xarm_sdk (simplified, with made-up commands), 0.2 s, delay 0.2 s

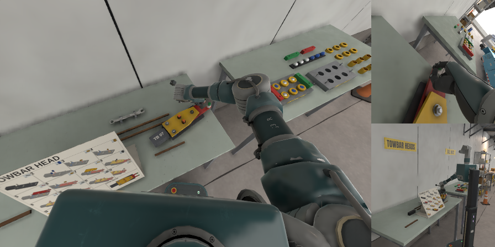R 607 -19 48, -1 -1 -100, 65 -76 0, 0, tips 33 78 94, 28 110 121, 5 40 64, -10 38 59, -22 38 54. Base. Head 4 62. Camera 119 3 732, 46 3 -89, 7 -100 0
arm.set_servo_cartesian([607.2, -18.9, 48.2, -180.0, 0.7, 40.9])
arm.set_gripper_position(0)
arm.move_thumb(32.7, 77.6, 94.4)
arm.move_index(28.4, 110.0, 121.5)
arm.move_middle(5.1, 39.9, 64.4)
arm.move_ring(-9.9, 38.0, 59.0)
arm.move_little(-22.3, 37.8, 54.3)
base.move(0.0, 0.0, 0.0)
head.move(3.9, 62.5)

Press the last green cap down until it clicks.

arm.set_servo_cartesian([612.5, -10.9, 55.7, -180.0, 0.7, 40.8])
arm.move_thumb(32.7, 77.6, 94.3)
arm.move_index(27.9, 110.3, 121.2)
arm.move_middle(5.1, 39.9, 64.3)
arm.move_ring(-9.9, 38.1, 59.1)
arm.move_little(-22.1, 37.8, 54.2)
base.move(0.1, 0.0, 0.0)
